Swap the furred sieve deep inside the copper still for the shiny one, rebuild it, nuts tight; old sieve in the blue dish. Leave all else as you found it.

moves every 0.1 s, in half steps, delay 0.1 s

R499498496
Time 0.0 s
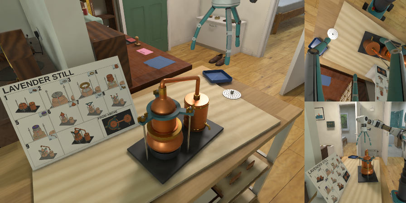C535 R554567415500600500413500450175t500404700i583548700m417548700e641509420

R500488496503478503500t500506500i495497500m505497500
R502472495509446507500t500512500i490494500m510494500
R508460493513414512500t500512500i490494500m510494500
R514454493514396516500t500511500i491495500m509495500
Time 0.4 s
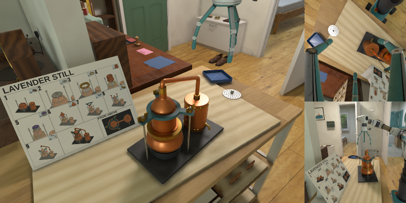C535 R554564415496600503428499431156t500416700i573542700m427542700e643509420

R523458494513388519500t500511500i490495500m510495500
R530462495510388522500t500511500i491495500m509495500
R540472494506386523500t500511500i491495500m509494500
R550482492503386525500t500511500i491494500m509494500e592558500
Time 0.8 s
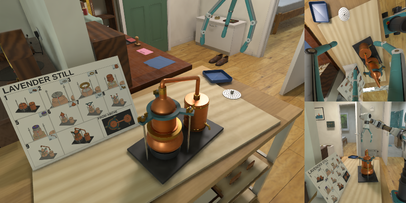C535 R557558415482598502484499401129t500430700i562536700m438536700e654514420

R555490493500390523500t500511500i491494500m510495500e585562499
R555496493495396521500t500511500i490494500m510495500e573558496
R540496494495422515500t500511500i490495500m510494500
R522500496496454508500t500511500i490495500m510494500
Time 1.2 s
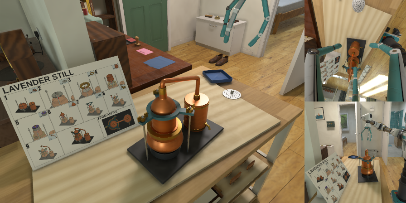C535 R566556413473595487542500409099t500445700i549528700m451528700e667523420

Rt500512500i490494500m510494500
R500498496500494500500t500512500i490494500m510494500
Rt500512500i490494500m510494500
R499498496t500512500i489494500m511494500
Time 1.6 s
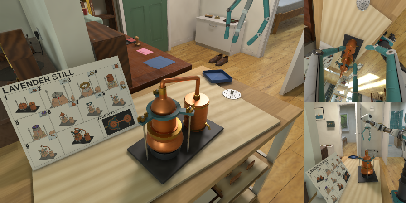C535 R567557413473595484550500413065t500463700i534520700m466520700e667524420

Rt500506500i489494500m510494500 B500501501
Rt500505500i495497500m505497500 B499508510
Rt500503499i497498499m503498499 B497522526
Rt500511498i490494497m511494497 B494538544
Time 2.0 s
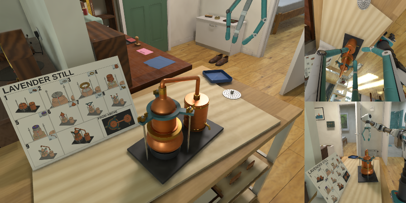C535 R562557410472595483552500415049t500470700i527516700m473515700e660524420

Rt500501500i499499500m501499500 B491548556
Rm498501501 B491550558
Rt500495501 B493542549
B496526532
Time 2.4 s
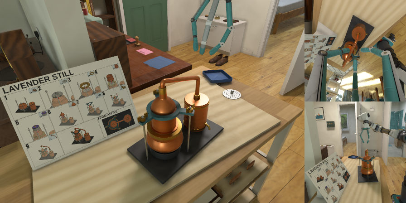C535 R526556387477595480565500424045t500471700i525514699m475514699e624523414

hold
hold
hold
hold
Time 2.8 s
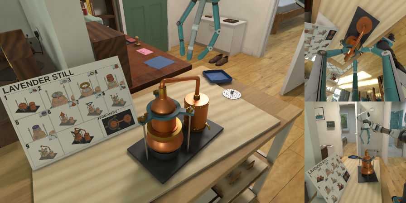C535 R526557387476595479566500425046t500471700i525514700m475514700e624525414

hold
hold
hold
hold
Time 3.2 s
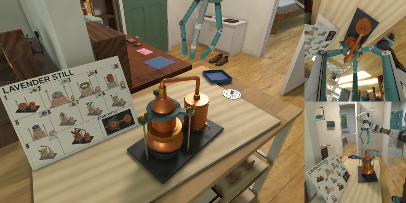C535 R525557386477595479567500425046t500471700i525514700m475514700e621524414

hold
hold
hold
hold
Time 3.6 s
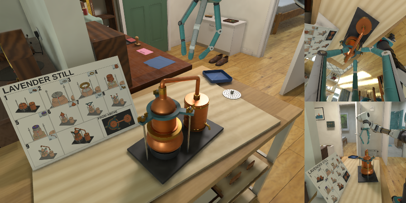C535 R525557386476595479567500425046t500471700i525514700m475514700e622524413

R490514491
R484528487
R484544487
R490548491
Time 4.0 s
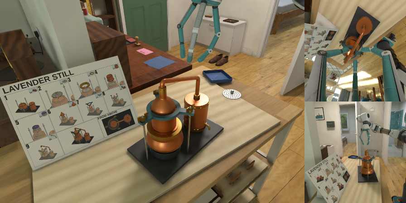C535 R523560385476595479567500425046t500471700i525514700m475514700e621526414

R496536495
R499518496
hold
hold
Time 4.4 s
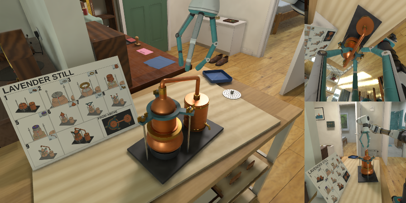C535 R523565384476595479567500425046t500471700i525514700m475514700e621528414

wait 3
R500496494
hold
hold
R498496494
hold
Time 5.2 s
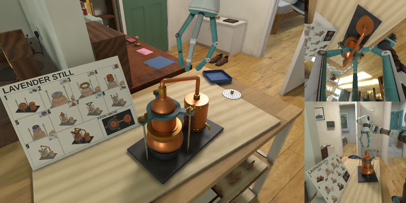C535 R523565384476595479567500425046t500471700i525514700m475514700e621528414

hold
hold
R499512496
R496526495
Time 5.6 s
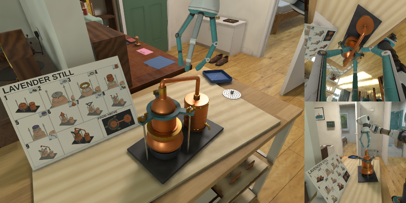C535 R522565384476595479567500425046t500471700i525514700m475514700e621528414

R493536492
R490538491
R491536488
R491534488
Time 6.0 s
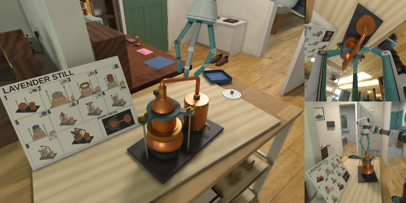C535 R521572383477595479567500425046t500471700i525514700m475514700e620531415

R494522489
hold
hold
hold
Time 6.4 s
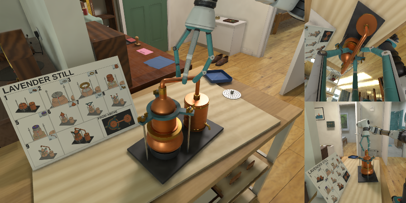C535 R520575382476595479567500425046t500471700i525514700m475514700e620532415

R499498498
hold
Rt500506500i495497500m505497500
Rt500511500i490495500m510494500
Rt500512500i489494500m511494500
Rt500511500i489494500m510494500
Rt500505498i495497498m505497498
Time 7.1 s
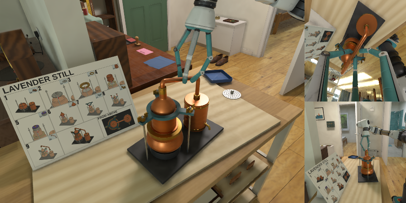C535 R520575382476595479567500425022t500483700i515509700m485509700e620532415

Rt500509496i489493495m511493495
Rt500515494i484489492m517489492
Rt500517494m516488493
Rt500518494i491489496m509489496
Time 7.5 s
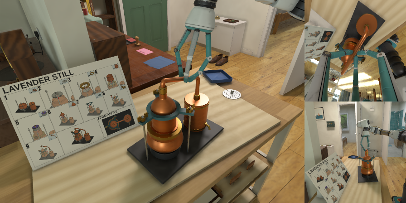C535 R520575382476595479567500425009t500485698i506507696m495507696e620532415

Ri493489496m506488496
Rt500516495i493488496
Ri494487496m506487496
hold
Rt500517494i495487496m505487496
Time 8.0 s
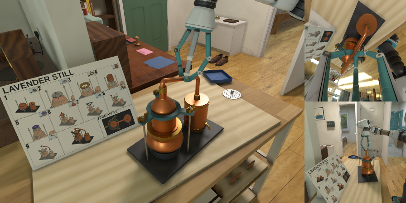C535 R520575382476595479567500425008t500484699i506505697m495506697e620532415

hold
R500486496m504487497
R500474496
R500462496t500518494i496487497m503486497
R503462497
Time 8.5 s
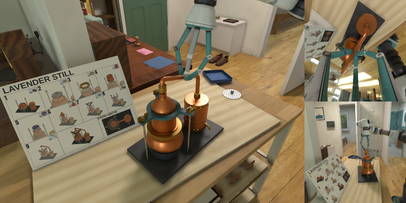C535 R520572382476595479566500425008t500484699i506505697m494505697e620531415

R517468505500506500500i497487496m502486496
R538478511500516500500
R570486523500530500500t500519493i498487496e591502488
R597494530500542500500e620508479
